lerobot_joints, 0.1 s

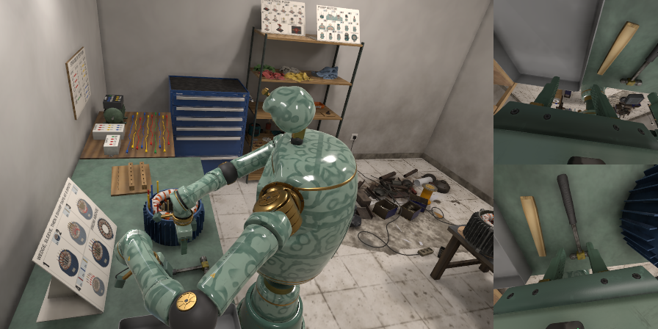R joints 58 -8 -76 81 97 -127 93, 364 109 937, -1 -1 -100, 55 -84 1, 40. L joints 60 72 -72 114 135 -113 99, 299 333 976, -41 -17 -90, 39 -92 0, 60. Torso joints 400. Base. Camera 18 885 1772, 17 -86 -49, -96 -25 11
{"right_j1.pos": 58.5, "right_j2.pos": -8.4, "right_j3.pos": -75.7, "right_j4.pos": 81.3, "right_j5.pos": 96.6, "right_j6.pos": -127.2, "right_j7.pos": 93.3, "right_grip.pos": 36, "left_j1.pos": 60.0, "left_j2.pos": 72.5, "left_j3.pos": -72.3, "left_j4.pos": 113.6, "left_j5.pos": 135.0, "left_j6.pos": -113.0, "left_j7.pos": 99.2, "left_grip.pos": 55, "t1.pos": 400.4, "forward.pos": 0.0, "left.pos": 0.0, "turn_left.pos": 0.0}

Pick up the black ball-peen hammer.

{"right_j1.pos": 52.6, "right_j2.pos": -8.9, "right_j3.pos": -76.9, "right_j4.pos": 75.6, "right_j5.pos": 84.7, "right_j6.pos": -118.2, "right_j7.pos": 83.9, "right_grip.pos": 36, "left_j1.pos": 60.0, "left_j2.pos": 72.5, "left_j3.pos": -72.3, "left_j4.pos": 113.5, "left_j5.pos": 135.0, "left_j6.pos": -113.0, "left_j7.pos": 99.2, "left_grip.pos": 55, "t1.pos": 400.5, "forward.pos": 0.0, "left.pos": 0.0, "turn_left.pos": 0.0}
